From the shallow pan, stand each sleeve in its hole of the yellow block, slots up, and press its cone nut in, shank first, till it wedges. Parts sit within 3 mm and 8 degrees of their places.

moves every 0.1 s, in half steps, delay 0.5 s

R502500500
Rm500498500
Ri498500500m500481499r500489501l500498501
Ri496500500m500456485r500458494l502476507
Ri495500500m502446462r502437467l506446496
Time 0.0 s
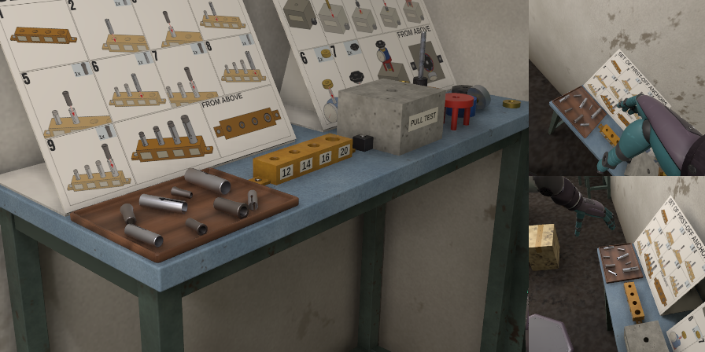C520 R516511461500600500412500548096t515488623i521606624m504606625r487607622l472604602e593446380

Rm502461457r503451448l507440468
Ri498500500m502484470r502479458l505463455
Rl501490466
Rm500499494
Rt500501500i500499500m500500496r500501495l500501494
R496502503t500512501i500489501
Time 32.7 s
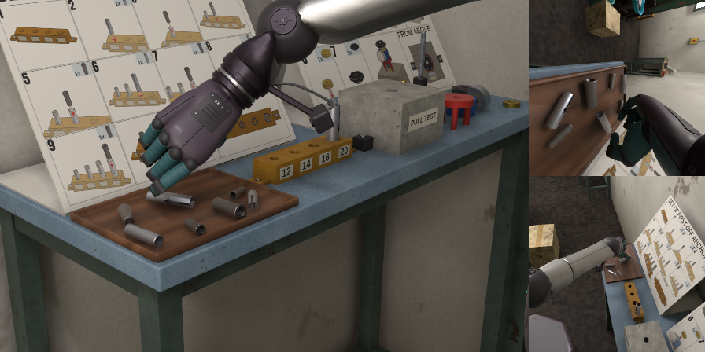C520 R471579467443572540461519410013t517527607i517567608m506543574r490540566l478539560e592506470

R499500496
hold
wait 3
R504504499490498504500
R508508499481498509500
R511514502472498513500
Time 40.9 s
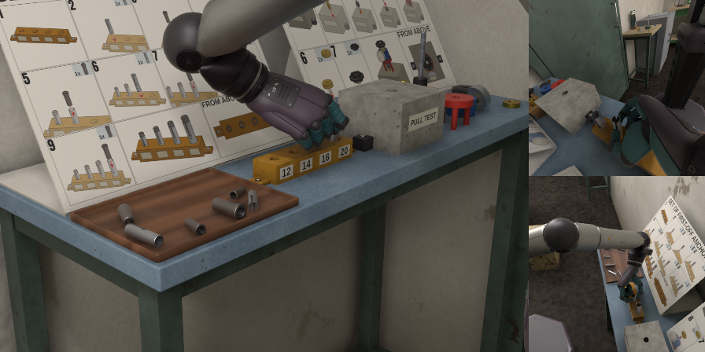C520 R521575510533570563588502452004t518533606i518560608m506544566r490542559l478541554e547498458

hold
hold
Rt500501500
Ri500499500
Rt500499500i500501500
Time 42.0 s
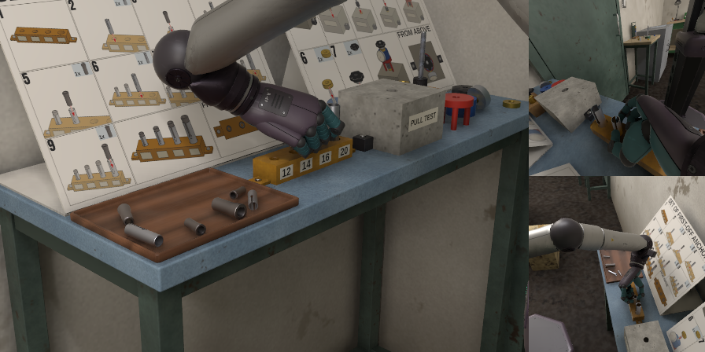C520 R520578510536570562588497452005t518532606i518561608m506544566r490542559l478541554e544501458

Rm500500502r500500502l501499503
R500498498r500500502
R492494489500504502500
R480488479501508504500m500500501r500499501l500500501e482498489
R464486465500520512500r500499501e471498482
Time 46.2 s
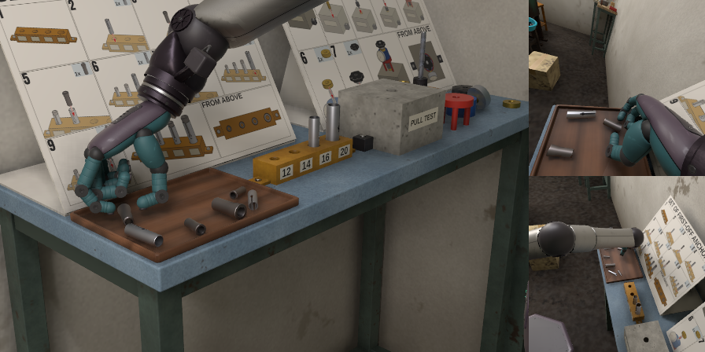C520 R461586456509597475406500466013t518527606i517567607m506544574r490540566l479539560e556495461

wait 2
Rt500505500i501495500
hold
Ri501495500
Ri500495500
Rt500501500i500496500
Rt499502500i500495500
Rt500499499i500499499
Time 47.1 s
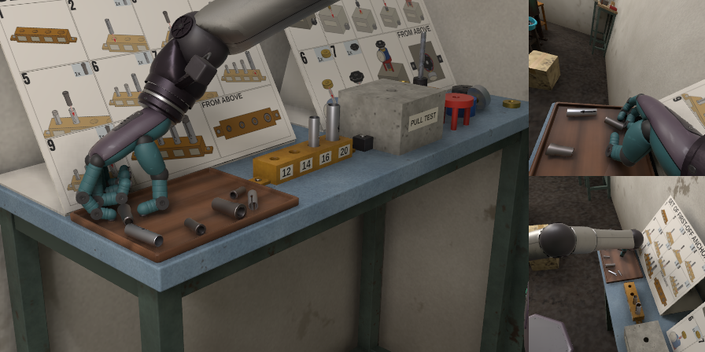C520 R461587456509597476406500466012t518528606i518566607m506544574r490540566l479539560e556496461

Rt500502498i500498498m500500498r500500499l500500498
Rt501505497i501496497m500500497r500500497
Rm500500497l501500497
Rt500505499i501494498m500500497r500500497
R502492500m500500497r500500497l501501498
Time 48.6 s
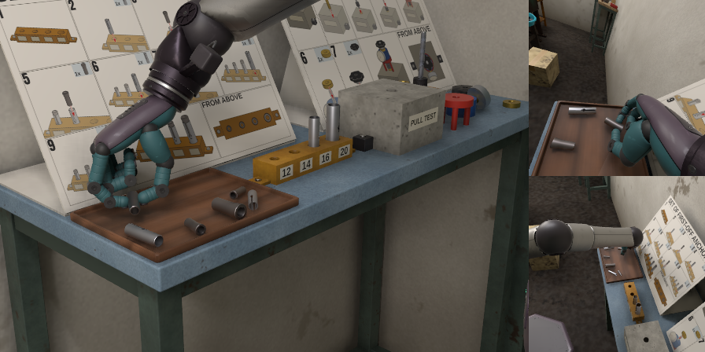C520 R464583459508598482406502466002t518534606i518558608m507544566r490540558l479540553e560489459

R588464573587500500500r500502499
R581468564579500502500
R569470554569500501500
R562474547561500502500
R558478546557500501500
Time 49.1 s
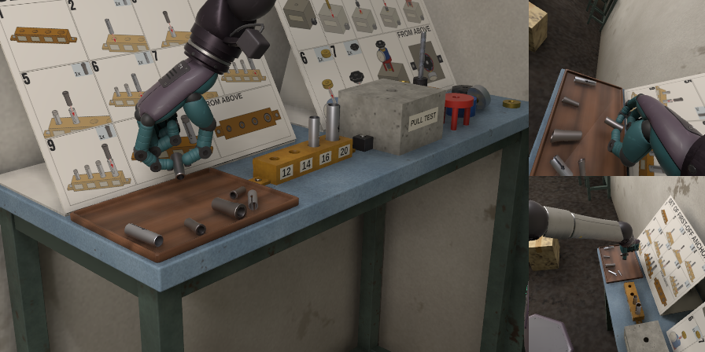C520 R478574474507597521406514469003t518534606i518558608m507545562r490542556l478542551e568469446

R558478548557500501500
R558476549557500501500e413494409
R568474560561500502500
R584472572567502502500
R593474578565502500500
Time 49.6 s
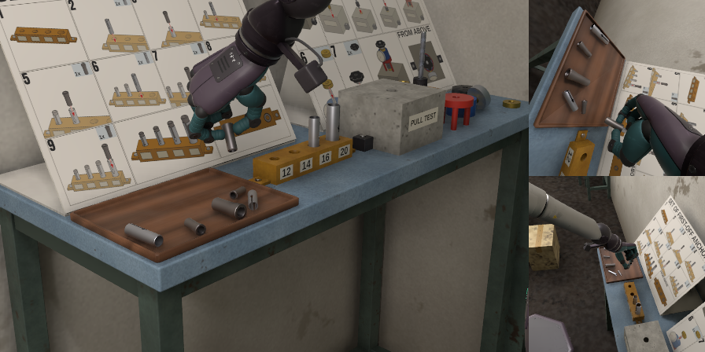C520 R491569486507578562406525478003t518534606i518558608m507545562r490543556l478542551e565458429

R593478576557502499500
R579484564542502499500
R560494549
R540500532514500500500
R521500517
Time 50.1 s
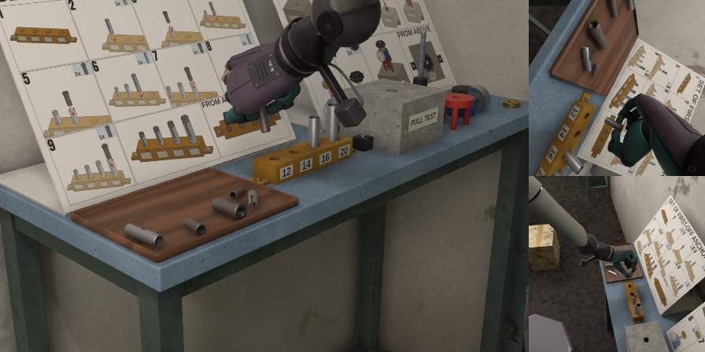C520 R504564499505546588405529490003t518534606i518558608m507545562r490543556l478542551e548457412

hold
hold
hold
R502500500498500498500
R505506503492502489500
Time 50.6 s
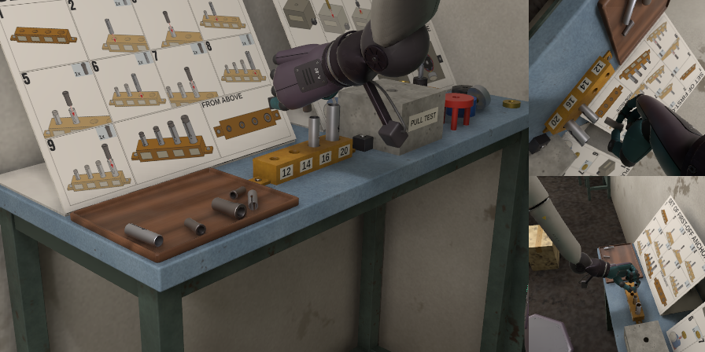C520 R516561510506526596405531497003t518534606i518558608m507545562r490543556l478542551e544461416

R507510505485502480500
R509512505485502480500
R507510503490502485500
R504508501
R502508500
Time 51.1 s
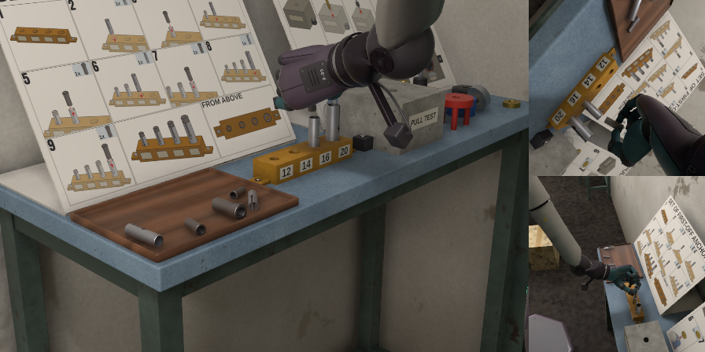C520 R517561511506525597405531497003t518534606i518558608m507545562r490543556l478542551e544461417

R500506498
R498504498
R496502499499500508500
R496500499499500516500
R502502500498500527500
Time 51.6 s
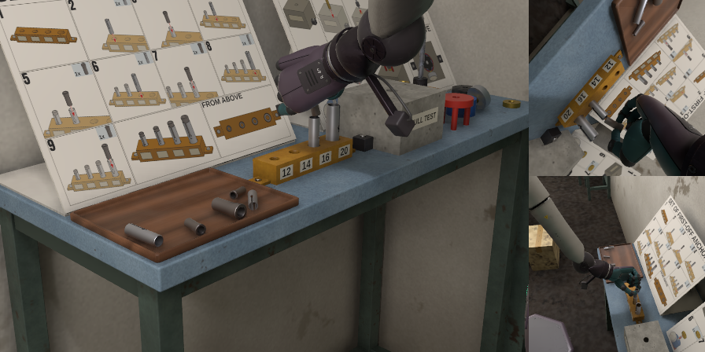C520 R518563512510531595409541496003t518534606i518558608m507545562r490543556l478542551e545460416

R508502499499500535500
R516504499500500538500
R518504499500500540500
R516510499499500533500
R510516500499500522500
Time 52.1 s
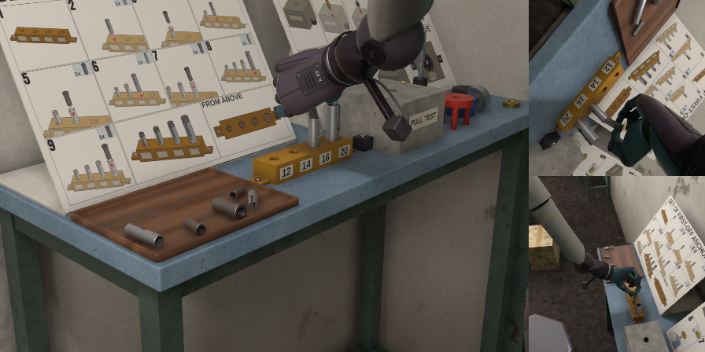C520 R517564512508532594406535496003t518534606i518558608m507545562r490543556l478542551e545461418

R504520499
R502522500
hold
hold
hold
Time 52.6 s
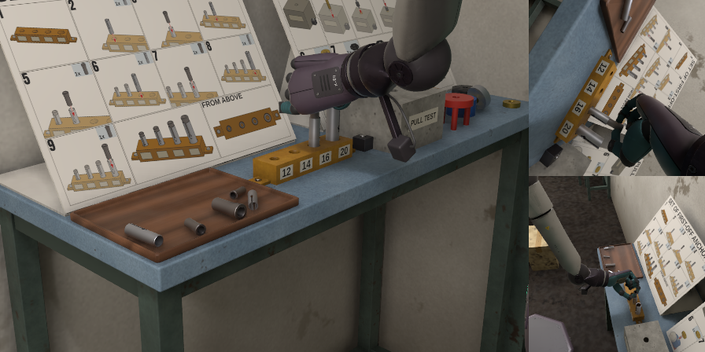C520 R519566512501534594401513496003t518534606i518558608m507545562r490543556l478542551e547464426

Rt501503498i501496498
Ri501495498
Rt501504498
Rt500503498
Rt500501499i500498499
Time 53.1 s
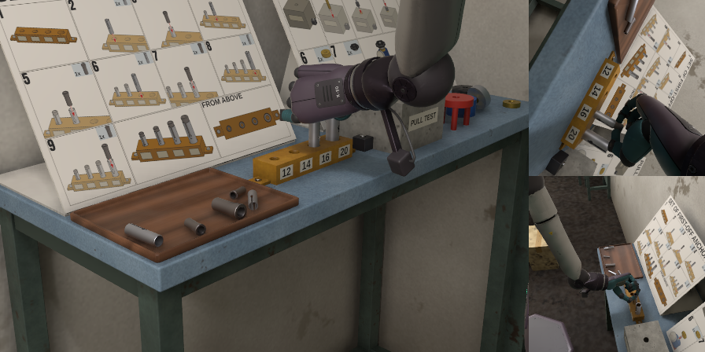C520 R519569512500533594401511496003t518534606i518558608m507545562r490543556l478542551e546466428

Rt500499500i500501500
Rt500496502i500503500
Rt500494502i500505500
Rt499492501i499508500m500499505r500498504l500499501
Rt499497499m500499506r500499503l501498505
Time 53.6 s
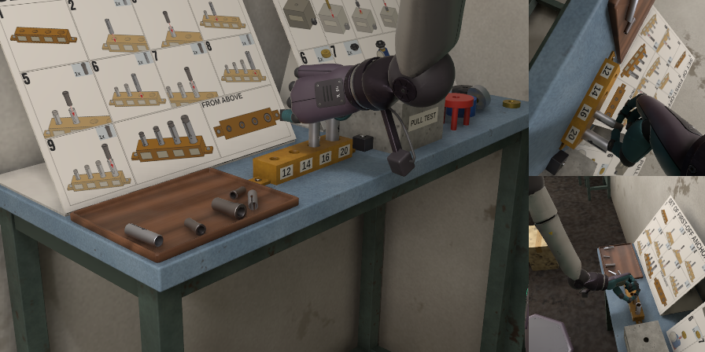C520 R519569512500533594401511496003t518534606i518558608m507545562r490543556l478542551e545466428

Ri499503500m500500507r500498507l500499504
Rm500500506r500499504l500499503
Rm500500505r500500503l500500502
R502496500r500500502
R502486500m499500502r500500502l501500502
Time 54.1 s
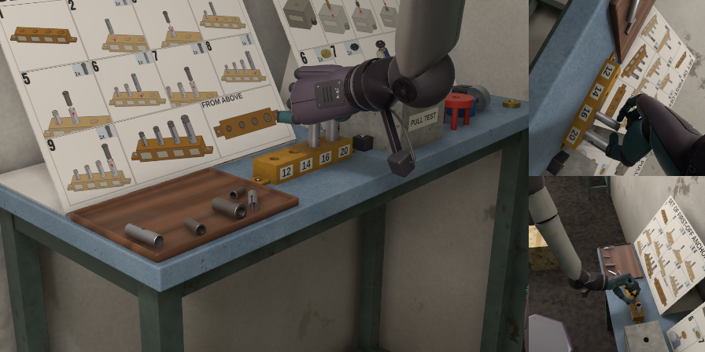C520 R519569512500533594401511496015t518526607i517567608m507544567r490542559l478540553e545466428

R504476499r500500502
R510472498m500500501r500500502l500500502
R520476499r500499501
R528484500r500499501
R530494499
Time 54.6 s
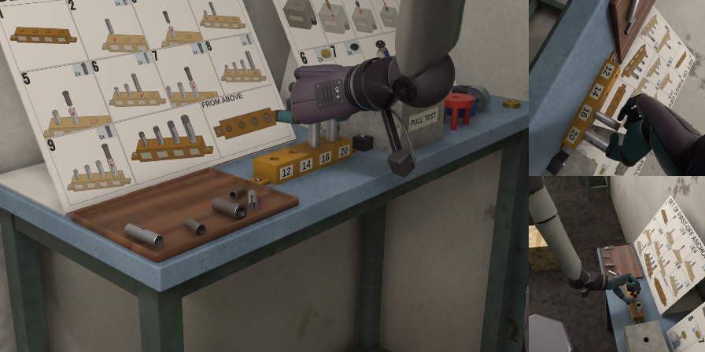C520 R519569512500533594401511496014t517527607i517567608m506544573r490541564l478540557e546466428

R522502501l501499501
R514510500
R506516499
R504516499
R502512500
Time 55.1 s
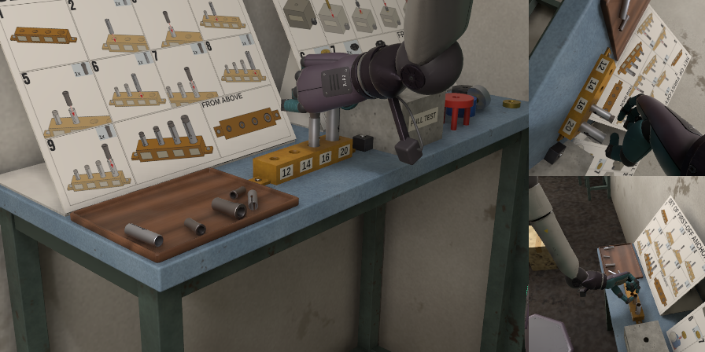C520 R523565512500533594401511496014t517527607i517567608m506544574r490540566l478540559e549463426

hold
hold
hold
R496504486498502498500
R488500476498506498500t500503499i500497499m500500499r500500499l500500499
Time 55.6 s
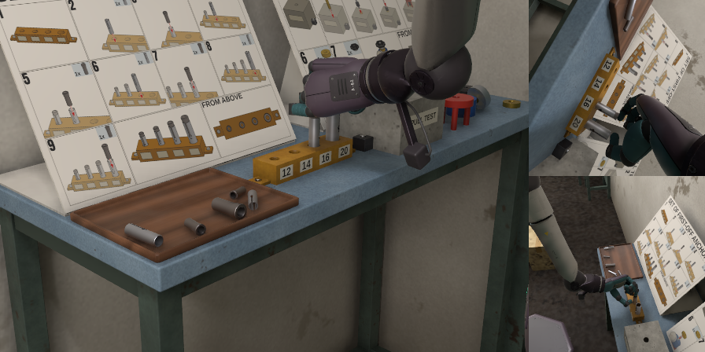C520 R524567512500533594401510496014t517527607i517567608m506544574r490540566l479539560e548464428

R475500457494516499500t500507498i501494498m500500497r500500497l500500498
R463500445492528499500t501510496i502491496l501500497
R451500435488542500500t500499501i500501501m500500501r500500501l500500501
R446500430486554500500i499505503
R447502431482558501500
R451502435482558503500
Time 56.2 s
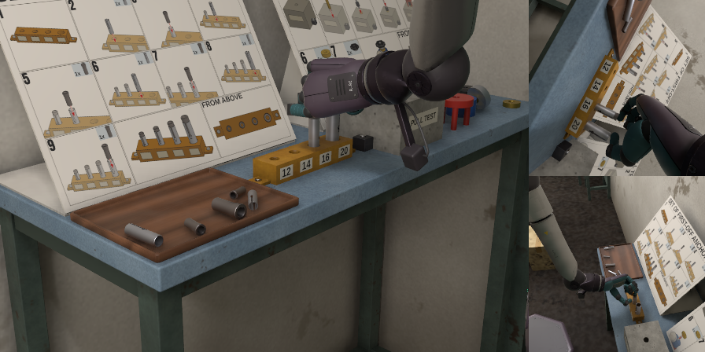C520 R523567510502534594401510499009t517530606i518564607m506544573r490540565l479539559e547463426

R454504442482556503500t500499500
R457504446485554504500
R458504450485554506500e446526417
R458502452485552508500i500500499e468518454
R461504456485552508500e489508496
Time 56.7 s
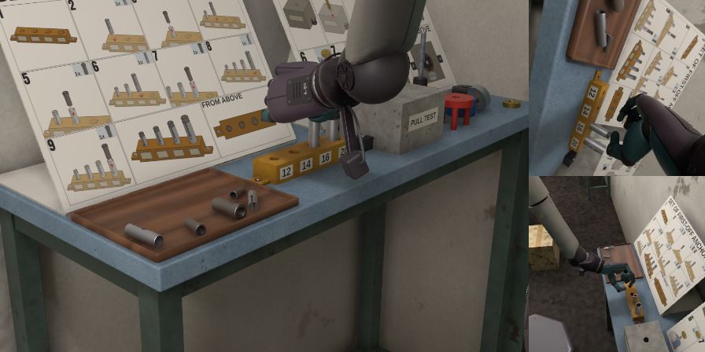C520 R515567499528541587404511526010t517529607i517566608m506544574r490540566l479539560e540462412

R460506454485560510500e499506531
R457508446482572513500
R452510439480584517500
R449512433479590520500
R446512430481594523500
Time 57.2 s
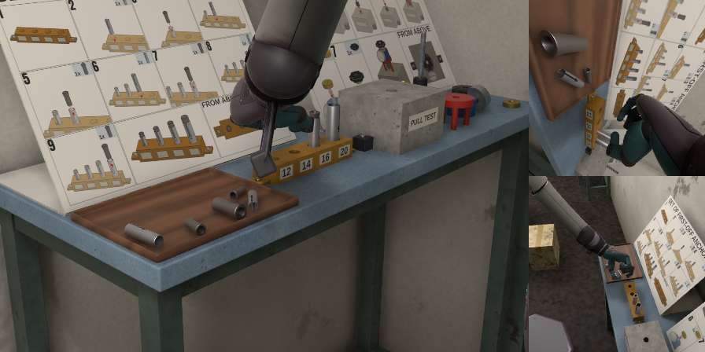C520 R508568488556551565420512559011t517528606i517566608m506544574r490540566l479539560e530465394

R446512430484594525500
R446512430488594526500
R444512430492594526500
R442512428496594527500e472550553
R438512427498594527500e484548567
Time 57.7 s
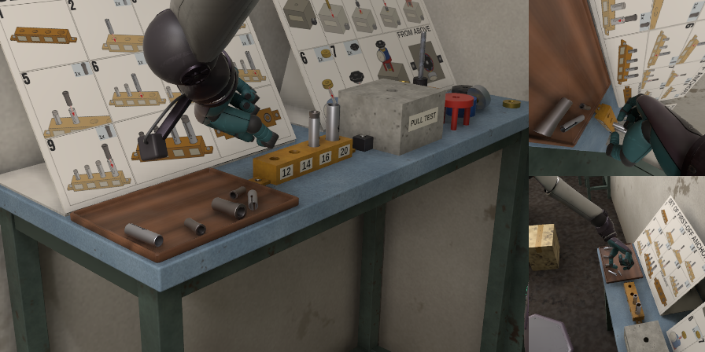C520 R499570476573564525458513590011t517528606i517566607m506544574r490540566l479539560e526469402

R437512425502592526500e494544576
R435514423504590526500e495544574
R435516421507580521500e496544563
R435518423507570519500e490546552
R443518432506552513500e490544542
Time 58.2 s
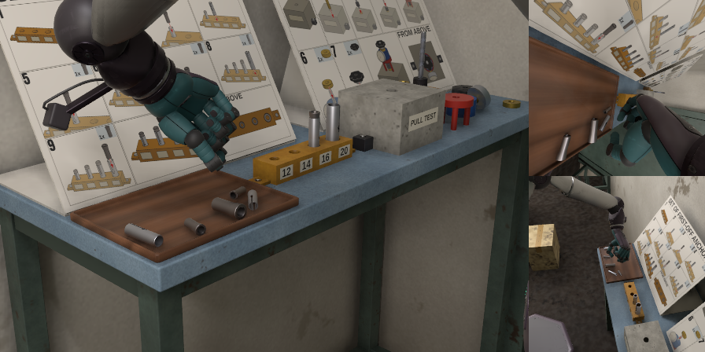C520 R487573460561576478515516598011t517528606i517566607m506544574r490540566l479539560e520478410

R455518446503534508500e488540526
R470514464e488530514
hold
R495504493500502502500
hold
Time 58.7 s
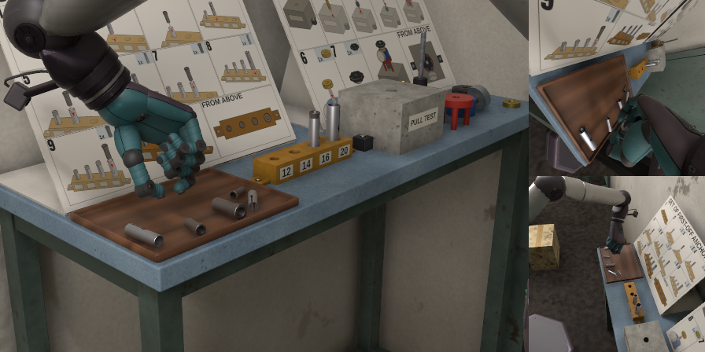C520 R474577444532584457558519579011t517528606i517566607m506544574r490540566l479539560e519486421

hold
hold
hold
hold
hold
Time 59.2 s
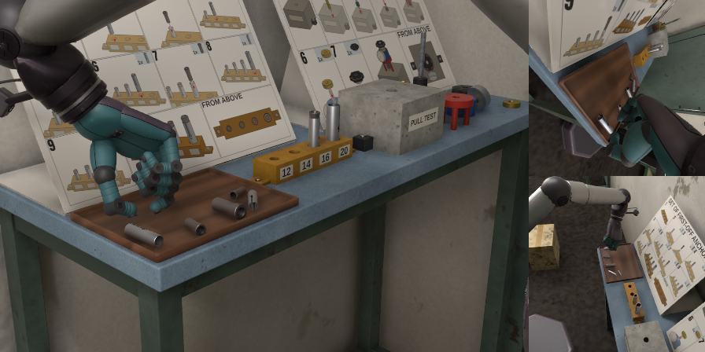C520 R469579439528585455564519575011t517528606i517566607m506544574r490540566l479539560e517490423

R504498501
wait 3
R502502502
R502512502
R502524500500498500500
R502530500
R502530500
R502526500
R502520502
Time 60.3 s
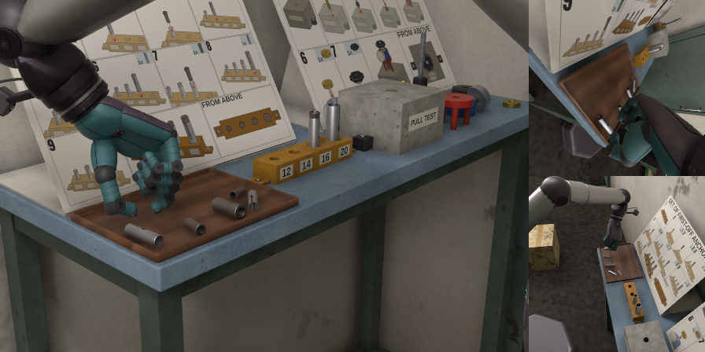C520 R470579440527585455563519575011t517528606i517566607m506544574r490540566l479539560e518489423

R505512505502500498500
R507506509504500497500
R512502512505500495500
R514500512507500495500
R514500512507500495500
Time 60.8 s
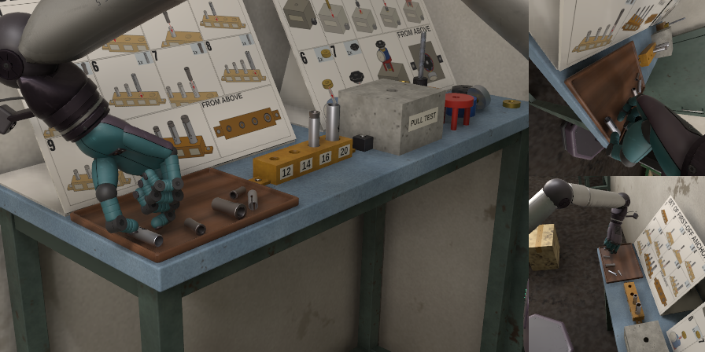C520 R469585440528585455563519575011t517528606i517566607m506544574r490540566l479539560e516492424

R514500512507500495500i500499501
R514500514507500495500
R514500514507500495500
R514500514505500495500
R514500512505500495500i500501500
